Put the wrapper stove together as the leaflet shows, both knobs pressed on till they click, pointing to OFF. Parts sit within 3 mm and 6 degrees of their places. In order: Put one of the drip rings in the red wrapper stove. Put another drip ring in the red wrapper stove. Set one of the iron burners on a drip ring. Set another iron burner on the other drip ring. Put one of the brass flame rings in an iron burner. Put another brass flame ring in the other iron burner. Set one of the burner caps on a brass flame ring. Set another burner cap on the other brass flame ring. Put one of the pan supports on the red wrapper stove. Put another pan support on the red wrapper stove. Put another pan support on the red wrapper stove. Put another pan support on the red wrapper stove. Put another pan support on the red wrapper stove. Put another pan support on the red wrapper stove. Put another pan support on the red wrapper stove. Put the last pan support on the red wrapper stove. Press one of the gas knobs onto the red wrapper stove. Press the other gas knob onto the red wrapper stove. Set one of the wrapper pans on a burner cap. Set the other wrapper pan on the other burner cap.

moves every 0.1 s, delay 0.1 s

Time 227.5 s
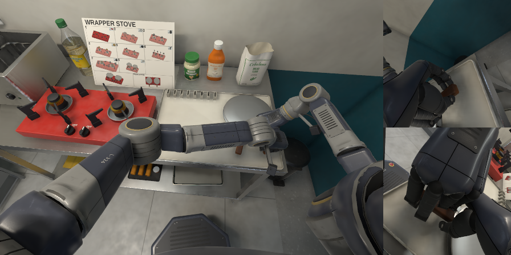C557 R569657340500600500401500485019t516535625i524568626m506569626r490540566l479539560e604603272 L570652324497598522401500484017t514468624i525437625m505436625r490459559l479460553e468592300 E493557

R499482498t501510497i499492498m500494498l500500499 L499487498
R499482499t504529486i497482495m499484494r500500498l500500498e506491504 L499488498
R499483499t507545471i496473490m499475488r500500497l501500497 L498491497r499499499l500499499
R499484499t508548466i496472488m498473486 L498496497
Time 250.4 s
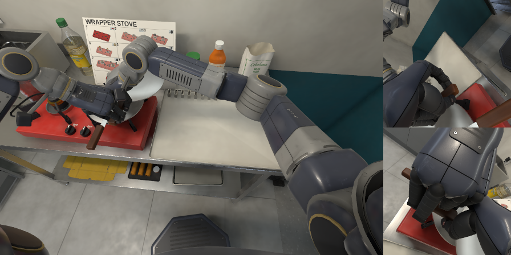C558 R442617345502600499401503517001t515541621i524560624m508554621r490542556l478542550e541579322 L438611330506597522401502517017t516468623i520437625m508437624r490458556l478458551e379582260 E493557

Re501496501
Re501496501
Re501496501
Re501496501
Re501495501 B500504500
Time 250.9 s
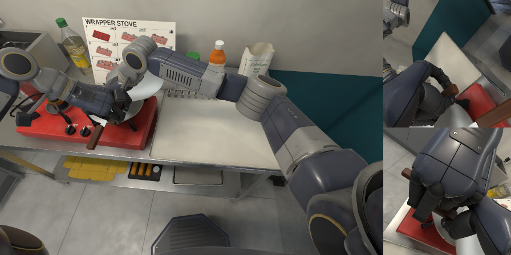C558 R442617345502600500401502517001t515541621i524560624m508554621r490542556l478542550e540579322 L438612330506597522401502517017t516468623i520437625m508437624r490458556l478458551e379582260 E493557

Re501495501 B501512500
Re501496501 L498509499500499501500 B502521500
R496487500501499501500e501496501 B502530500
R495487500e501495501 B502537501
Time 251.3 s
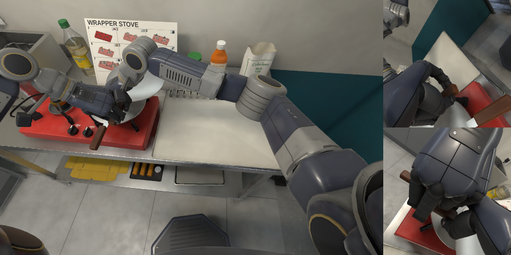C558 R441617345502600500401502517001t516541621i524560624m508554621r490542556l478542550e538579322 L437611330505597522401501517017t515469623i520437625m508437624r490458556l478458551e377582259 E493557

Re501496501 B503543501
Re502496501 B504548500
Re502496501 B504553500
Re502496501 B504556500
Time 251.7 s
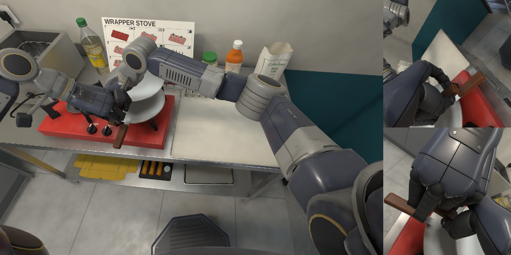C557 R441617345502600499401502517001t515541621i524560624m508554621r490542556l478542550e540579322 L438612330505597522401502516017t515468623i520437625m508437624r490458556l478458551e379582259 E493557

Re502496501 B504557500
Re502496501 B504558501
Re502496501 B503557501
Re502496501 B503555500
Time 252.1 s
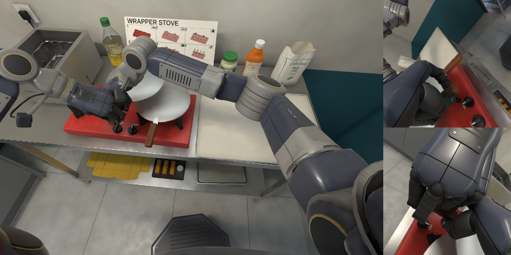C558 R442618345502600499401503517001t515541621i524560624m508554621r490542556l478542550e540579322 L438612330506597522401502516017t515468623i520437625m508437625r490458556l478458551e379582259 E493557

Re502496501 B504552500
Re502496501 B504547500
Re501496501 B503541500
Re501496501 B502535500
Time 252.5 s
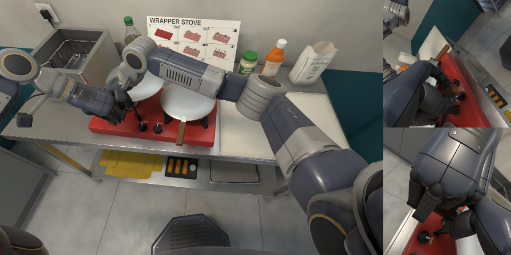C557 R442618345503600500401503516001t515541621i524560624m508554621r490542556l478542550e541579322 L438612330506597522401502516017t515468623i520437625m508437624r490458556l478458551e380582260 E493557

Re501496501 B502528501
Re500496501 B501519501
Re500496501 B501511500
Re500496501
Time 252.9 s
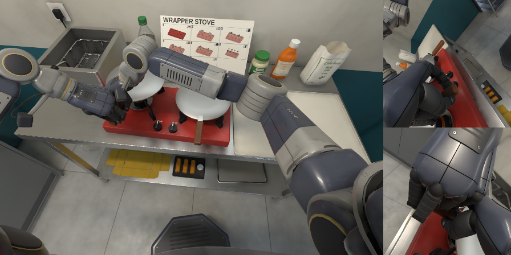C558 R442618345503600499401503516001t515541621i524560624m508554621r490542556l478542550e541579322 L439612330506597522401502516017t515468623i520437625m508437624r490458556l478458551e380582259 E493557

Re500495501
Re500495501
Re500495501
Re500495501
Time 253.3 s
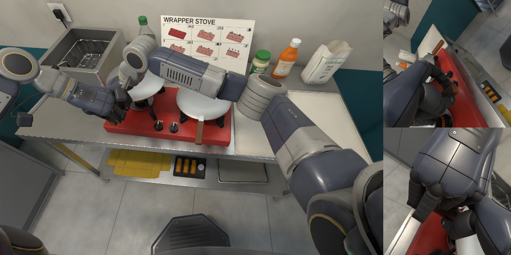C558 R442617345502600499401502516001t515541621i524560624m508554621r490542556l478542550e541579322 L438611330505597522401502516017t515468623i520437625m508437624r490458556l478458551e379582259 E493557

Re501495501
Re502496501
Re502496501
Re502496501
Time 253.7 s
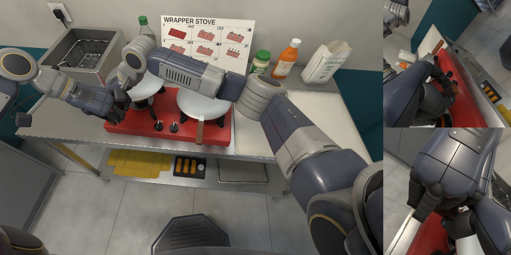C558 R442617345503600499401503516001t515541621i524560624m508554621r490542556l478542550e541579322 L438612330506597522401502516017t515468623i520437625m508437624r490458556l478458551e379582259 E493557

Re502496501
hold
hold
R498491500500499501500 L496514499498500500500
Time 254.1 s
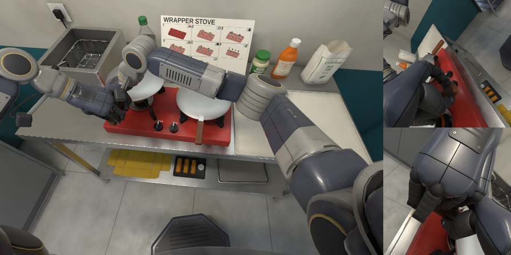C558 R442617345502600499401503516001t515541621i524560624m508554621r490542556l478542550e540579322 L438611330506597522401502516017t515468623i520437625m508437624r490458556l478458551e379582259 E493557

R496496499 L495519499497499500500
R496498499500499501500 L496520499
R498497500499499501500 L497519499498499500500
R500492500 L498516499
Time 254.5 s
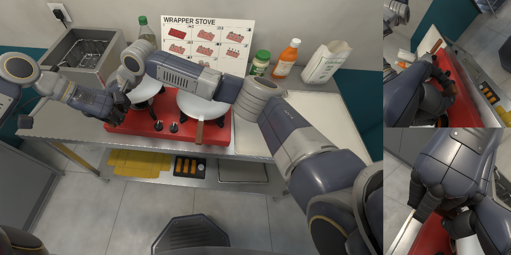C558 R440620344503600498401504516001t515541621i524560624m508554621r490542556l478542550e538580321 L437614330506598520401503516017t515468623i520437625m508437624r490458556l478458551e379584259 E493557

R501487500501499502500
R501485500
hold
R501486500
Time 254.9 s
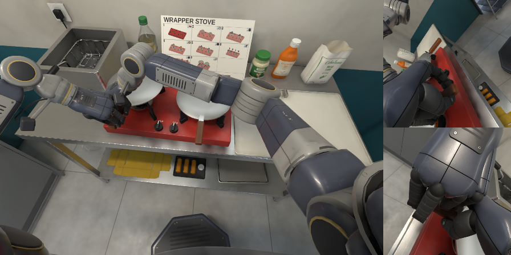C558 R440623344504600497401505515001t515541621i524560624m508554621r490542556l478542550e538581321 L436617329507598520401504515017t515468623i520437625m508437625r490458556l478458551e380585258 E493557

R501491501502499502500 L500514500500499501500
R502496501 L501520500
R503498501502499502500 L502522500501499501500
R503497501 L502521500
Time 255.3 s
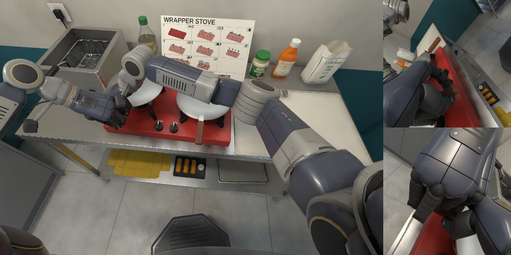C558 R440625344504600498401505515001t515541621i524560624m508554621r490542556l478542550e538582320 L437619330507598520401504515017t516468623i520437625m508437624r490458556l478458551e380586258 E493557

R502495500 L501519500e503506500
R501493500502499502500 L500517500e502503501
R501492500 L500515500
R501492500 L500515500
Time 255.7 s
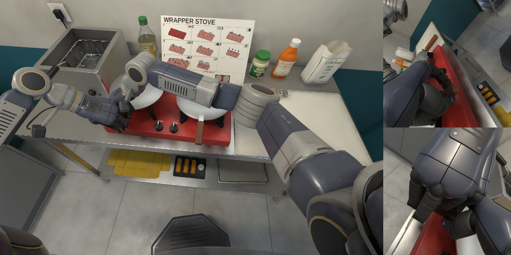C558 R441629345504600499401504515001t515541621i524560624m508554621r490542556l478542550e538584319 L437624330507597521401504515017t516468623i520437625m508437624r490458556l478458551e381588257 E493557

R501491500 L499515500
R501491500 L499514500
R501490500501499502500
R501489499 L500507500
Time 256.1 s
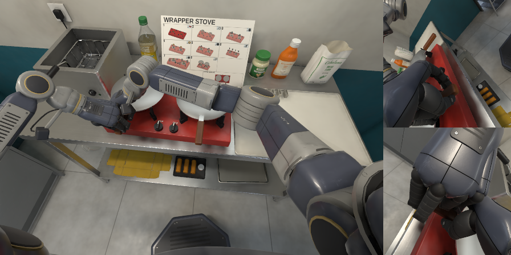C558 R441632345504600499401504515001t515541621i524560624m508554621r490542556l478542550e539585319 L437626330507597521401504515017t516468623i520437625m508437625r490458556l478458551e381589256 E493557

R501490499 L500505500
R502491499 L500504500
hold
hold
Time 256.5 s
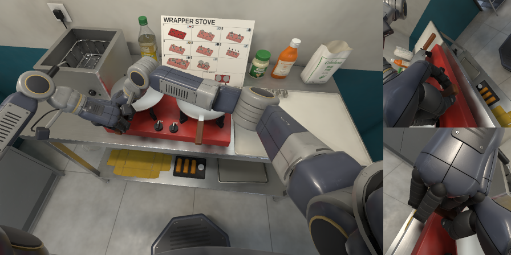C557 R441632345503600499401504515000t515541621i524559624m508554621r490542556l478542550e539586319 L437626330507598521401504515017t516468623i520437625m508437625r490458556l478458551e381589257 E493557

R501490500 L499507500
R501488500 L499508500
R501483500 L499505500
R501478500 L499501500
R500476499e500492503 L499500499
